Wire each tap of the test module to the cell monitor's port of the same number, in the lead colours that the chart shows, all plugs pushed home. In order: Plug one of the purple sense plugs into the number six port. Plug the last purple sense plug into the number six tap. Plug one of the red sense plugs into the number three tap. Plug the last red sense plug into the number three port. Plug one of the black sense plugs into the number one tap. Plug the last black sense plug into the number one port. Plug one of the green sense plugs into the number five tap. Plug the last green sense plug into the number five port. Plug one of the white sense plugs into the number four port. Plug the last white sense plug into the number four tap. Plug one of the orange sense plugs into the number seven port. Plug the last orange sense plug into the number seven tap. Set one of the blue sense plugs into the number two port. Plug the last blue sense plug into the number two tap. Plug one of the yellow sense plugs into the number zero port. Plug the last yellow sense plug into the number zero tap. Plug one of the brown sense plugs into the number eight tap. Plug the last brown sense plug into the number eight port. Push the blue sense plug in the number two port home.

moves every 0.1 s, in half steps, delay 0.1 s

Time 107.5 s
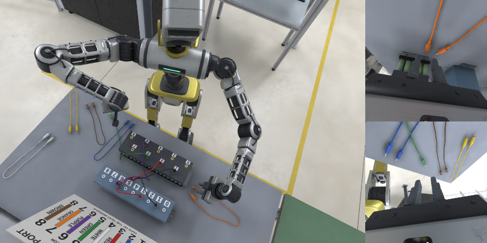C562 R433740387469589533409482461023e389664396 L544761299455587522456500410026e596712353

R471590523515488487500e484572523
R486574512505494494500e495552506
R494550503501498499500
R499524499
R501508499
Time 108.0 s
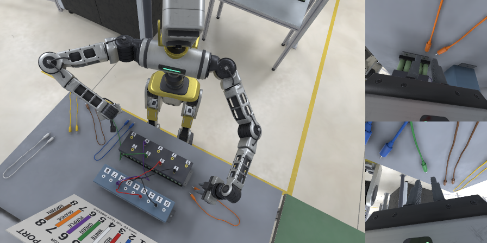C562 R426761393476587544413500451023e385680402 L544761299455587522456500410026e596712353

hold
hold
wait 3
R499498499
hold
R500500500
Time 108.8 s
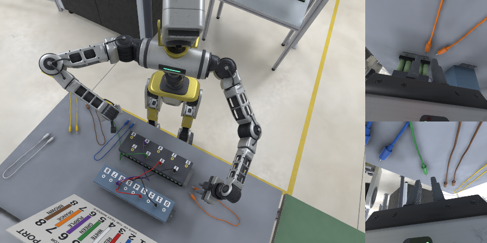C562 R426761393476587543413500451023e385680402 L544761299455587522456500410026e596712353

hold
hold
R497524503
R496546504e501530499
R499548504500502500500e501532499
R500540503e504526496
